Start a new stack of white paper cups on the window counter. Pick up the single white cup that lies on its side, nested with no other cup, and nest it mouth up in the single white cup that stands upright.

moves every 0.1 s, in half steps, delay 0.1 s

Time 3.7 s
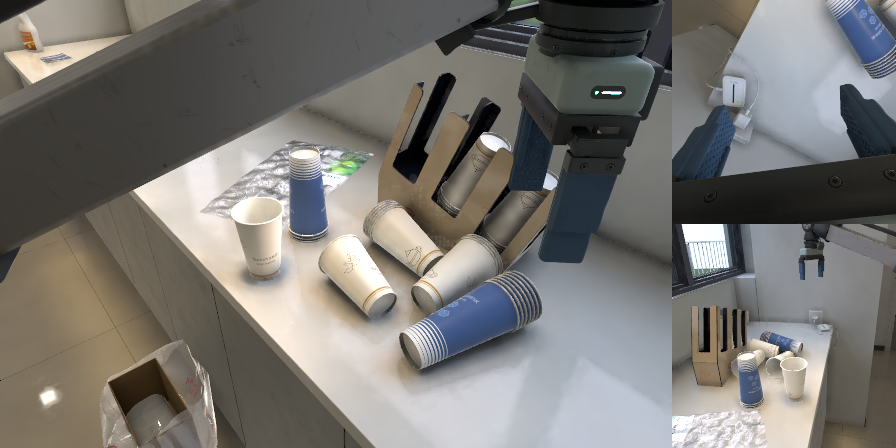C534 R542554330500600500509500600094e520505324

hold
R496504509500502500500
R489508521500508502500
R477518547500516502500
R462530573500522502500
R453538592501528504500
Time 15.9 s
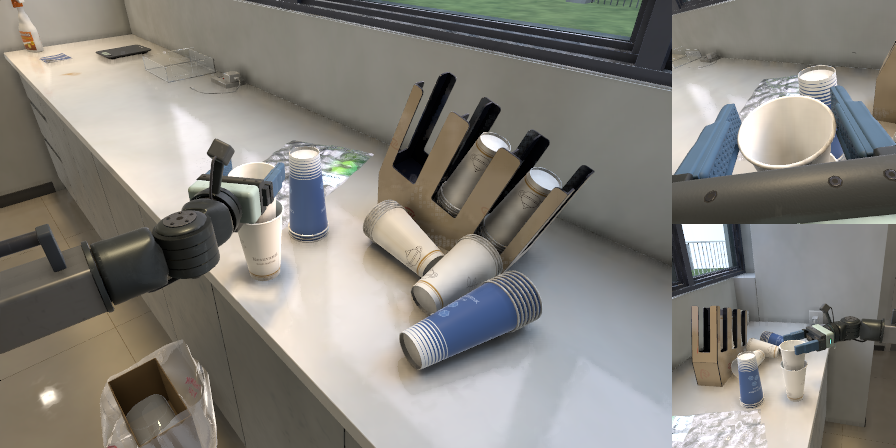C534 R468589420520505598598500480078e435587350

R500540500
R500532500
R500526500
R500516500
R500508500
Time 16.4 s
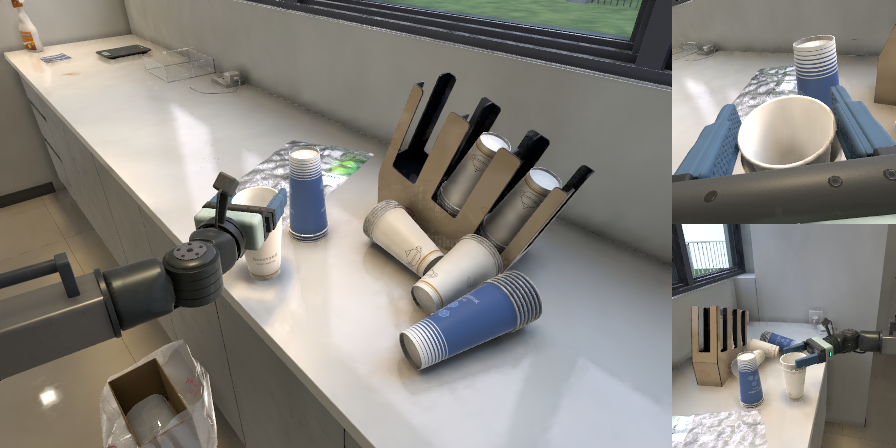C534 R468598420520505598598500479078e435594350

R500504500
hold
hold
R500500500500500500516
hold
hold
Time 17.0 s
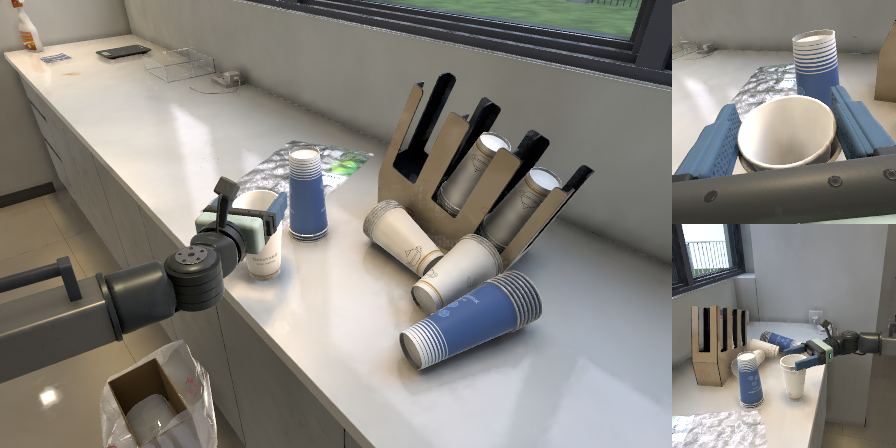C534 R468599420520505598598500479080e435595350

hold
hold
hold
R500500498
R499500494
R497498486
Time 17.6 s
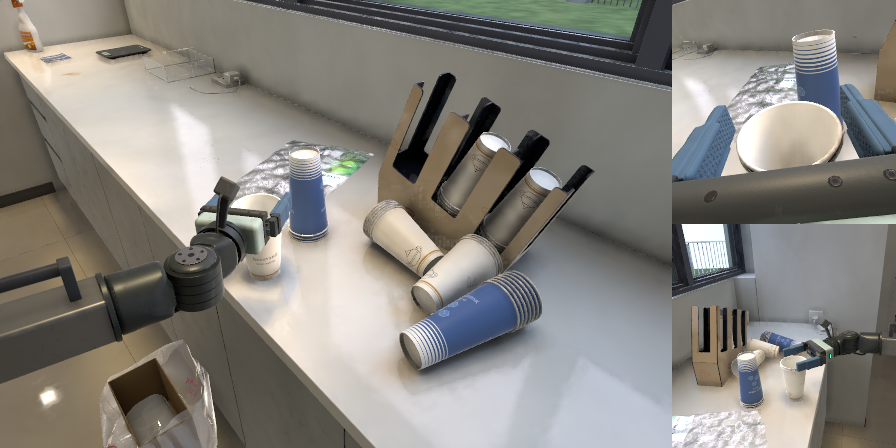C534 R467599419520505598598500479094e435595349

R492494469
R490484451
R488466433
R485446423
R485432430
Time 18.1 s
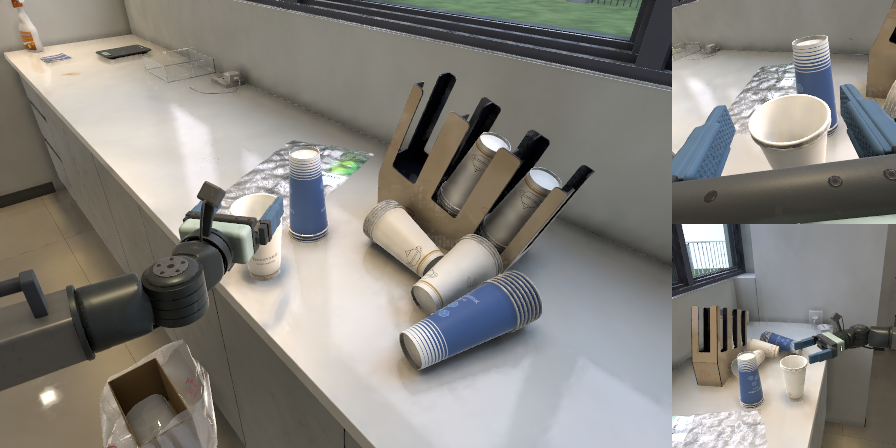C534 R464592405520505598598500480094e431588336

R488428441
R492442459
R496462476
R500482490
hold
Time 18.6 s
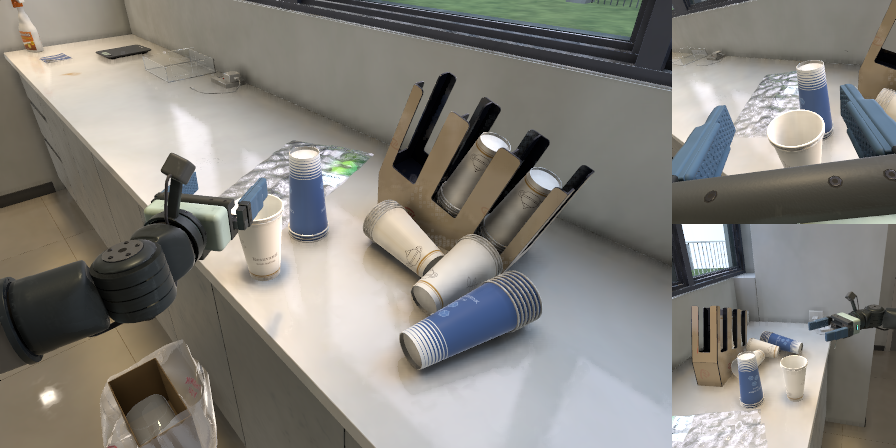C534 R462579396520505598598500480094e429578328

hold
hold
hold
hold
hold
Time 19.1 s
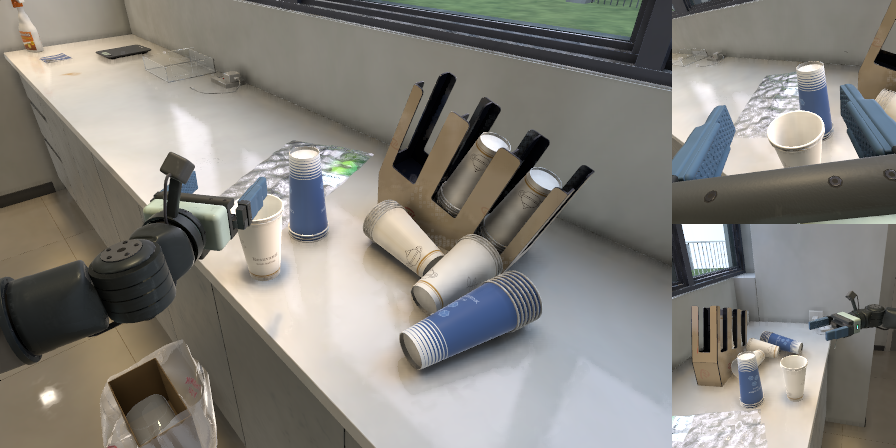C534 R462579395520505598598500480094e429578327

hold
hold
hold
hold
hold
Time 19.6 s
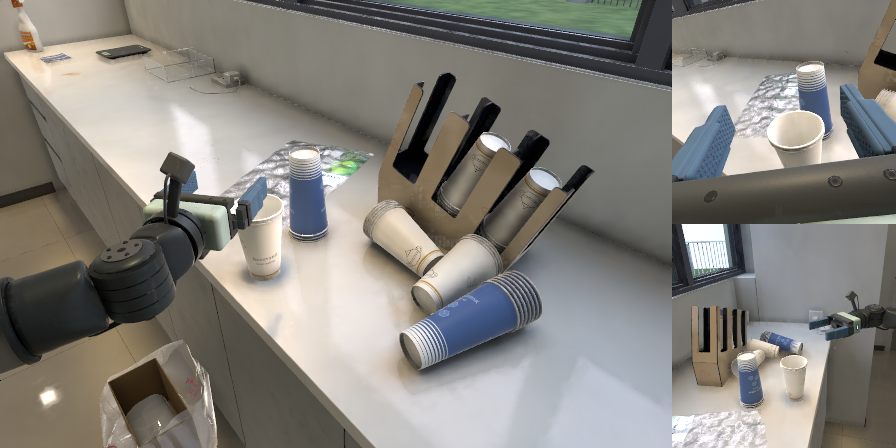C534 R462579395520505598598500479094e429578328

done
